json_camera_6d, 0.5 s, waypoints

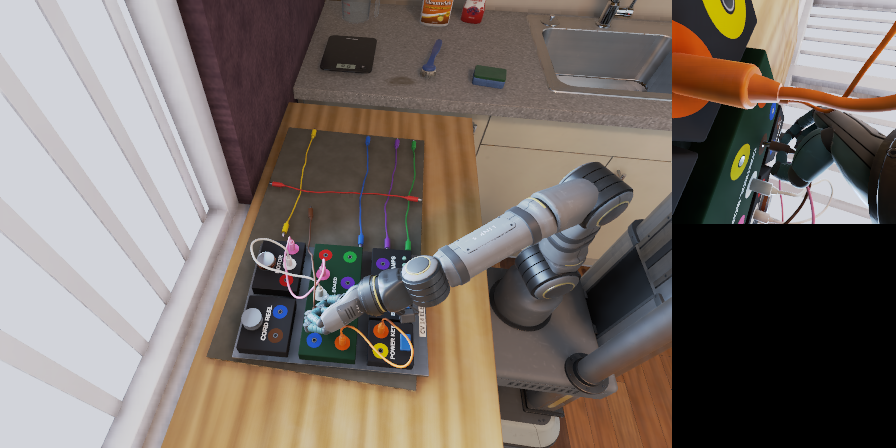R -43 156 711, -61 1 79, -68 51 -53, 2, tips 11 27 90, 16 46 90, 6 38 53. Base. Camera 1623, -1 -61 -79
{"arm": {"position": [-0.043, 0.156, 0.711], "rotation": [0.409, 0.860, 0.306, -0.676, 0.510, -0.532], "gripper": 0.002, "thumb": [0.011, 0.027, 0.090], "index": [0.016, 0.046, 0.090], "middle": [0.006, 0.038, 0.053]}, "base": [0.000, 0.000, 0.000]}

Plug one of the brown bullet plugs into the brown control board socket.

{"arm": {"position": [-0.041, 0.157, 0.716], "rotation": [0.409, 0.860, 0.306, -0.676, 0.511, -0.531], "gripper": 0.000, "thumb": [0.014, 0.037, 0.086], "index": [0.018, 0.038, 0.085], "middle": [0.006, 0.038, 0.052]}, "base": [0.000, 0.000, 0.000]}
